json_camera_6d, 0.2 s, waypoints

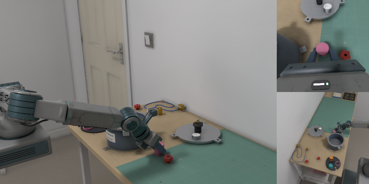R 80 227 1291, 52 58 63, 65 20 -73, 39. Camera 645, -5 -95 -31
{"arm": {"position": [0.080, 0.227, 1.291], "rotation": [0.546, -0.792, 0.272, 0.654, 0.201, -0.729], "gripper": 0.039}}

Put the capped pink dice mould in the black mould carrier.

{"arm": {"position": [0.080, 0.215, 1.288], "rotation": [0.546, -0.792, 0.272, 0.654, 0.200, -0.729], "gripper": 0.035}}
